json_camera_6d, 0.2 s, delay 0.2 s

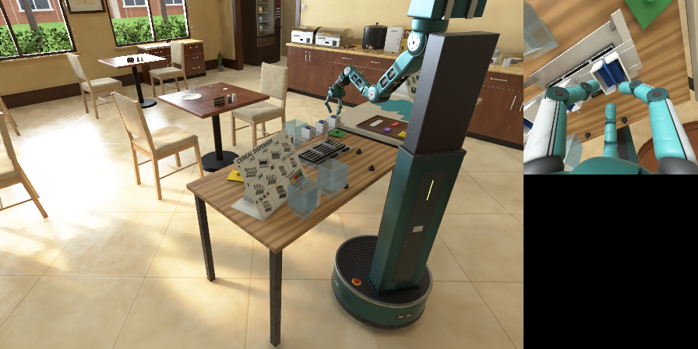R 451 -389 1877, 5 84 54, 96 11 -26, 37, tips 0 -29 153, 20 12 153, -24 14 153. Base. Camera 1613, -2 -86 -51
{"arm": {"position": [0.451, -0.389, 1.877], "rotation": [0.278, -0.530, 0.801, 0.959, 0.107, -0.263], "gripper": 0.037, "thumb": [0.000, -0.029, 0.153], "index": [0.020, 0.012, 0.153], "middle": [-0.024, 0.014, 0.153]}, "base": [0.000, 0.000, 0.000]}

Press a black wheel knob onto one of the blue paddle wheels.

{"arm": {"position": [0.466, -0.313, 1.815], "rotation": [0.086, -0.526, 0.846, 0.994, -0.011, -0.108], "gripper": 0.030, "thumb": [0.000, -0.023, 0.152], "index": [0.020, 0.012, 0.153], "middle": [-0.020, 0.011, 0.153]}, "base": [0.000, 0.000, 0.000]}
